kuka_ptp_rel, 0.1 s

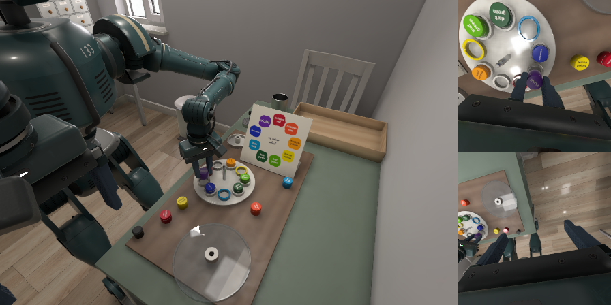R joints 116 47 -91 98 -69 105 -126, 438 -221 338, 0 0 -100, 0 -100 0, 110. L joints 61 46 -76 126 69 -95 46, 340 150 70, 0 0 -100, -51 -86 0, 28. Torso joints 369. Base. Camera 653 -244 566, -38 67 -64, 87 49 0

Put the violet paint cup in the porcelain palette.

L: PTP_REL {A1 -0.30, A2 -0.05, A3 -0.26, A4 -0.22, A5 -0.46, A6 0.32, A7 -0.12}
L: GRIP(25.6)
